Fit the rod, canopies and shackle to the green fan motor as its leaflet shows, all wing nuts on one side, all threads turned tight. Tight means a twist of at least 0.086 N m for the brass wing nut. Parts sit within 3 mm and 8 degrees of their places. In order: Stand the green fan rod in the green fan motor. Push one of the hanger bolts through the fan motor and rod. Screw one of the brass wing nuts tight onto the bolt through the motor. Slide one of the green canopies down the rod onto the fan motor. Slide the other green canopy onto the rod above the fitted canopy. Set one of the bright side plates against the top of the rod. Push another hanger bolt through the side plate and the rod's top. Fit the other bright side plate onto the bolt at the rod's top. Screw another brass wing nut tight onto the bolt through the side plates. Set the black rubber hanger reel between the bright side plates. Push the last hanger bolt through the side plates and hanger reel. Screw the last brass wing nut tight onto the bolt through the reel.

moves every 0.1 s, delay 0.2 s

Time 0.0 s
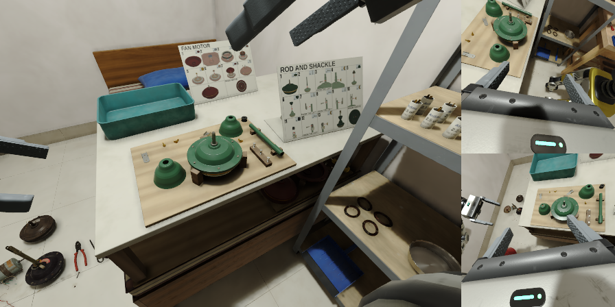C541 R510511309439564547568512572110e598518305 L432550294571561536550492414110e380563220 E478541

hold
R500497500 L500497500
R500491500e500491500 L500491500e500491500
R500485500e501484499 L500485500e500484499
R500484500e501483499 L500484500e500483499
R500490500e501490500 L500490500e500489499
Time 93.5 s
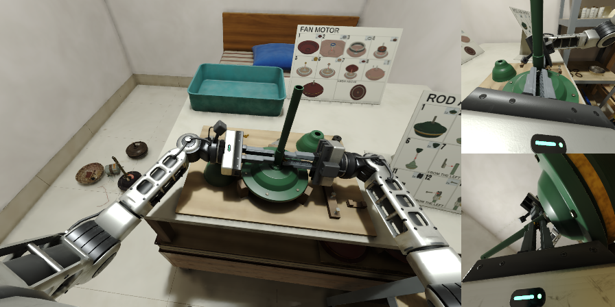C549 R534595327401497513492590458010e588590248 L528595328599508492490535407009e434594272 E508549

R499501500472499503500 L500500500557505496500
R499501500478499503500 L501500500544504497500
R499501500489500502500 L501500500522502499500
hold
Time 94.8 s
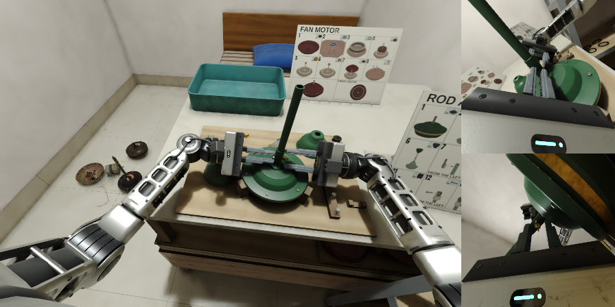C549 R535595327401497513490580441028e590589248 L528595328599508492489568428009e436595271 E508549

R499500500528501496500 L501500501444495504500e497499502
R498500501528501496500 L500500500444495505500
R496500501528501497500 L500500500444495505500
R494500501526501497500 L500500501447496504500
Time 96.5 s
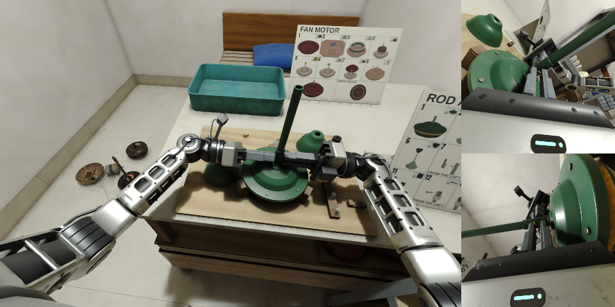C549 R534594327401497513496600491010e587591248 L528595328599507492497447415009e432593273 E508549

R499501501472499503500 L501501501522502498500
R500502500489500501500
hold
R500502500499500500500
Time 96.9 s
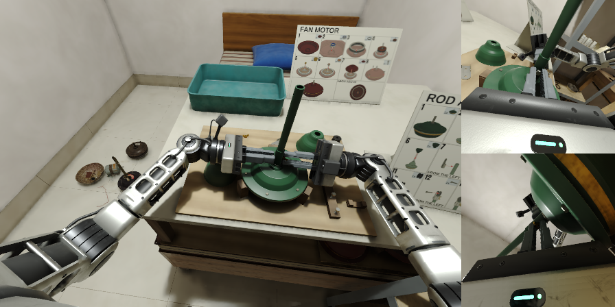C549 R534594327401497513490583445010e589589248 L528595328599507492493482402010e433594273 E508549

R500500500500500500500
hold
hold
hold
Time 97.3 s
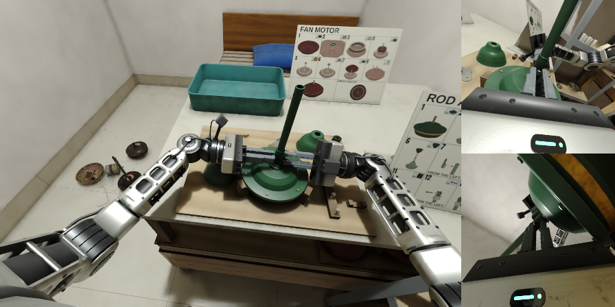C549 R534594327401497514490582444010e589589248 L528595328599507492493483402010e433594273 E508549

R500500500500500500514 L500500501500500500511
hold
hold
hold
R501500500
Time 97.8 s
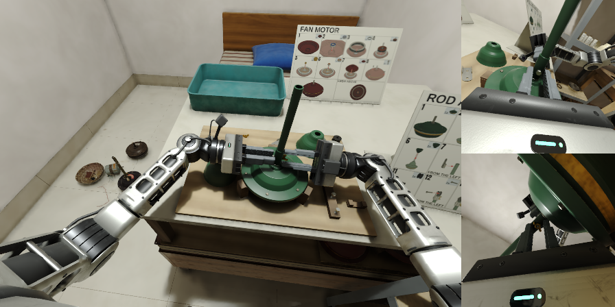C549 R534594327401497514490582444024e589589248 L528595328599507492493483402021e433594273 E508549

R510501499500499500500 L490499500
R521502498 L477498502500499501500
R519501498 L464498504500496505500
L458498505499494509500
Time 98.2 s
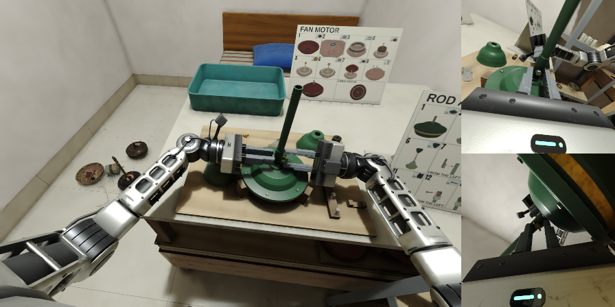C549 R537595327401497513490582444024e591588248 L525595328599507492493483402021e430593272 E508549

L456498507499491511500
L457499507499490513500
L459501506500490514500
L461503506500490514500
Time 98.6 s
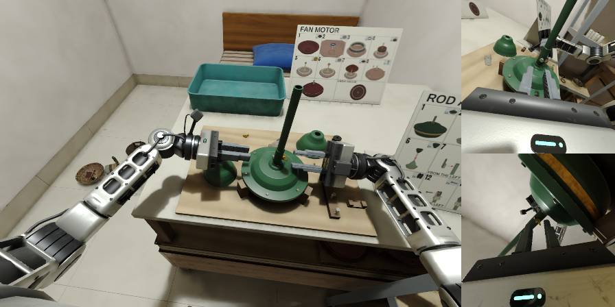C549 R540595326401497513490582444024e591588248 L510594330598519501504482402021e417590269 E508549

L465507505500491514500
L469512504501491515500e477486492
L475519501502492515500
L481524500502493515500
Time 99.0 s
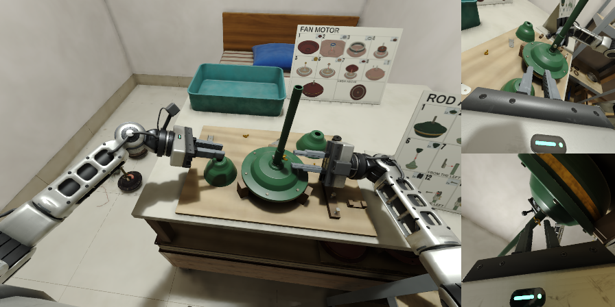C549 R540595326401497513490582444024e591588248 L493595333591539515522485404021e402583266 E508549

L485528498502493516500
L487528498503494516500
L492520499502496511500
hold
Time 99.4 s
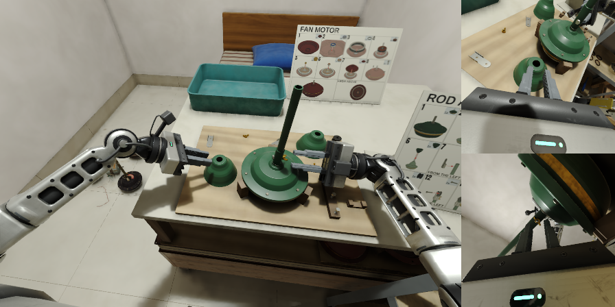C549 R540595326401497513490582444024e591588248 L483606333575560527537496407021e395579263 E508549

L500501499
hold
L500500500500500500540
L500500500500500500540
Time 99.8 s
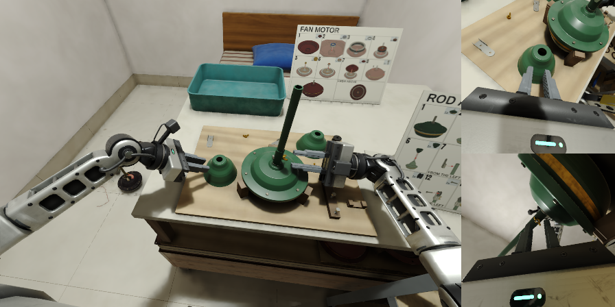C549 R540595326401497513490582444024e591588248 L482610333571564530539500408021e395579262 E508549

L500500500500500500540
L500500500500500500540
L500500500500500500540
L500500500500500500517
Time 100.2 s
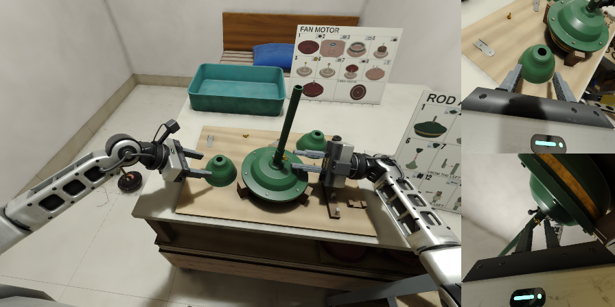C549 R540595326401497513490582444024e591588248 L482610333571564530539500408093e395579262 E508549

hold
hold
L501501500
L510509504
L521519509
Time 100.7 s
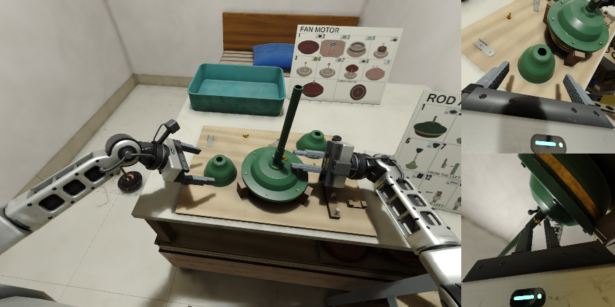C549 R540595326401497513490582444024e591588248 L482610333571564530539500408110e395579262 E508549

L524522511
L521519509
L516515506
L512511505
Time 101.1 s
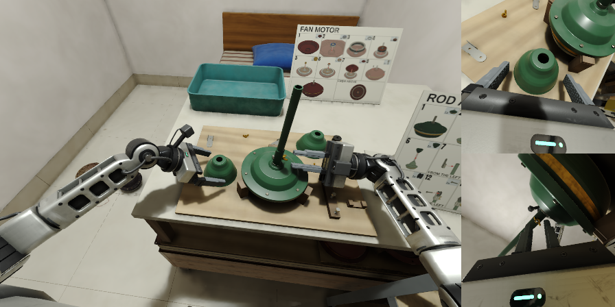C549 R540595326401497513490582444024e591588248 L490617336571564530539500408110e402583265 E508549

L507506503
hold
L500500500
hold
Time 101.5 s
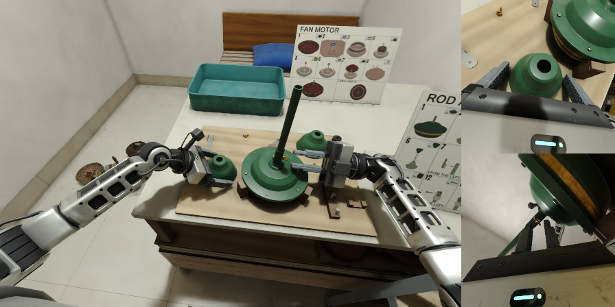C549 R540595326401497513490582444024e591588248 L494621338571564530539500408110e408586267 E508549

L500500500500500500496
hold
L500500500500500500496
hold
L500500500500500500496
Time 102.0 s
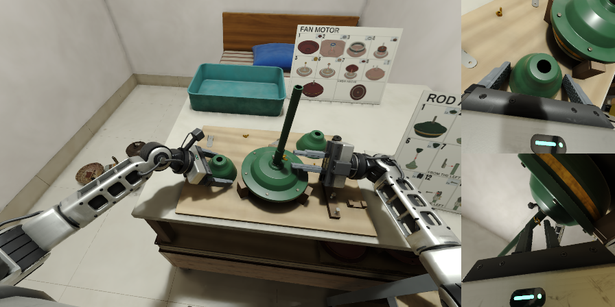C549 R540595326401497513490582444024e591588248 L494621338571564530539500408102e408586267 E508549

hold
R500500499 L500499500
R501496482 L500488500
R502491461 L500474500
R502488449 L501459500501502500500
R501487449 L503451499501505500500
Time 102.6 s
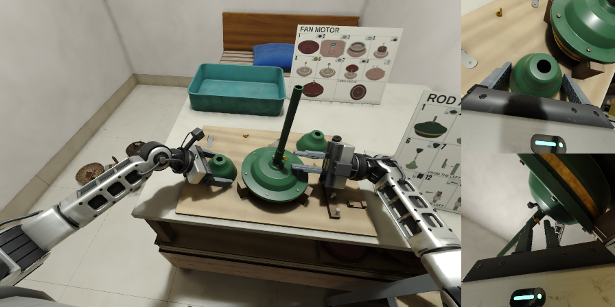C549 R540594323401497513490582444024e593588244 L494619338571564530539500408102e407586267 E508549

R501491466 L505447499501508499500
R500496486 L507446498501511499500
L508446498501512499500
L509447498501513499500
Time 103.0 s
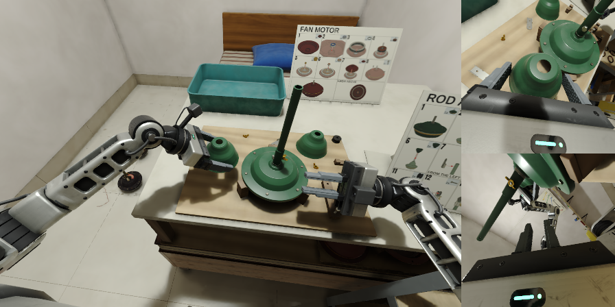C549 R541589304401497513490582444024e600588225 L496600338573564526533501406102e405581274 E508549

L511447497501513499500e514484528
L512447496501514500500
L514448495500515500500
L516449495499515500500
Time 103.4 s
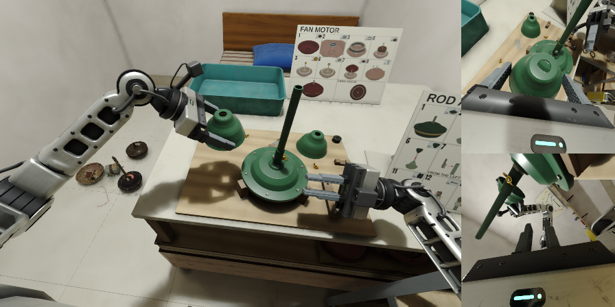C549 R540589304401497513490582444024e600588225 L499577336577562513515502401102e409573286 E508549

L518450495499515501500
L519451494499516501500
L523453493499516501500
L527457492499515501500
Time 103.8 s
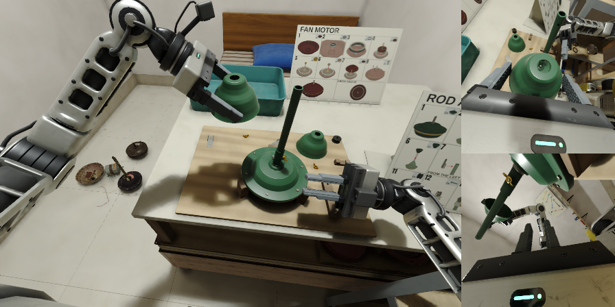C549 R540589304401497513490582444024e600588225 L506554334577563495492502400102e419562300 E508549

L536470490499510501500
L545486489500504500500e538487510
L545506489
L538523491500500500500
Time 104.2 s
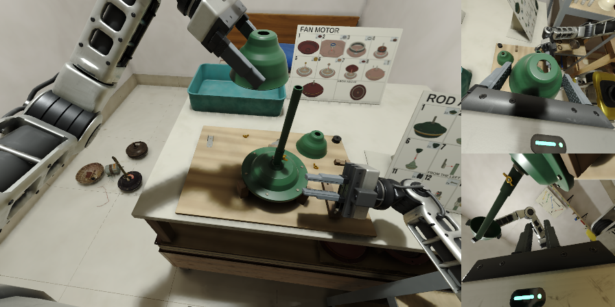C549 R540589304401497513490582444024e600588225 L518537331573564478472499404102e434549310 E508549

R500500500 L522535495
L508542498
L500537500
L499527501
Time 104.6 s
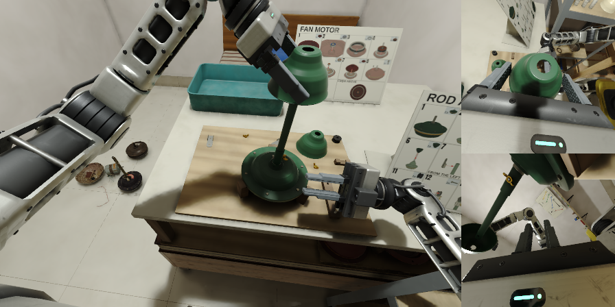C549 R540589304401497513490582444024e600588225 L534544327573565477471499404102e444552310 E508549

L500515500
hold
hold
hold
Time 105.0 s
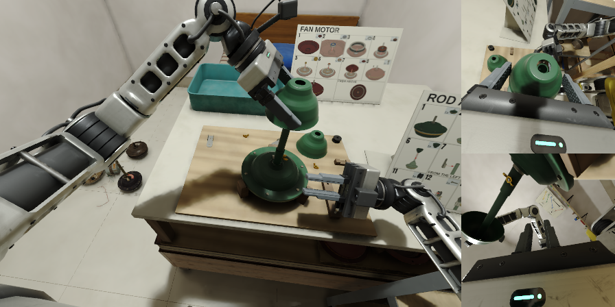C549 R541589304401497513490582444024e600588225 L534557327573564477471499404102e441559307 E508549

hold
hold
L499501501
hold
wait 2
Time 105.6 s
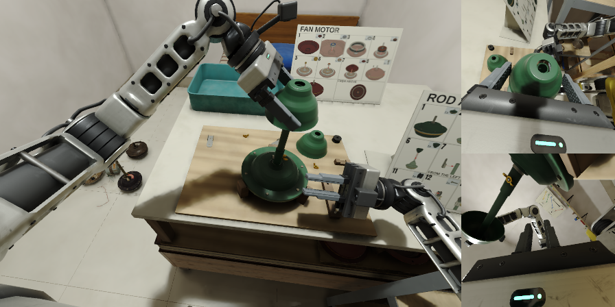C549 R541589304401497513490582444024e600588225 L534557327573564477471500404102e441559307 E508549

L500502500
L500504500
L500504500
hold
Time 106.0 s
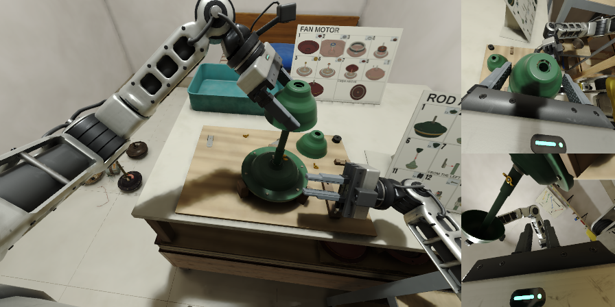C549 R541589304401497513490582444024e600588225 L534557327573564477471500404102e441559307 E508549

hold
hold
L500508500
L500517500
L500526500
